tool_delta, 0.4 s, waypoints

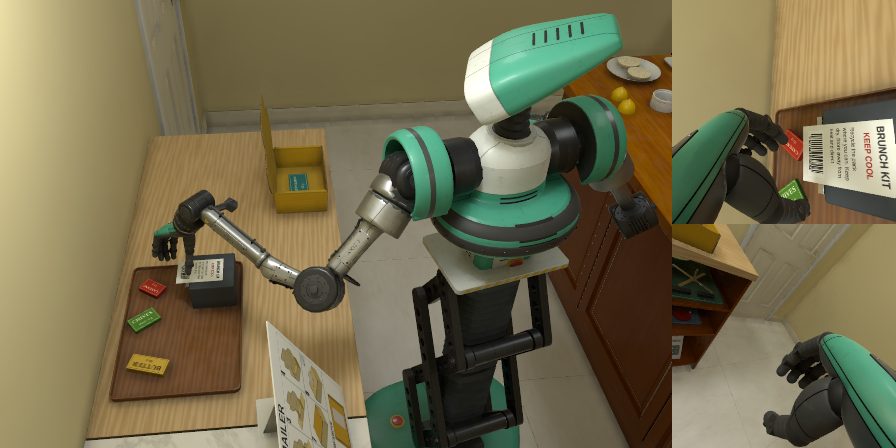R 535 1104 1604, -19 97 17, -72 -26 64, 42, tips 15 19 124, 21 75 126, 4 75 126, -13 75 122, -27 77 110. L -375 1113 1117, -10 96 -27, 65 -15 -74, 66, tips 15 -7 125, 21 -87 126, 4 -87 125, -12 -88 121, -28 -90 109. Base. Camera 2126, 0 66 75, 100 0 0

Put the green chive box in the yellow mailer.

R500500500500500500499t500499500i500499500m500500500r500500500l500500500 L399491603516487495501t500500500i500500500m500501500r500500500l500500500 B500500500
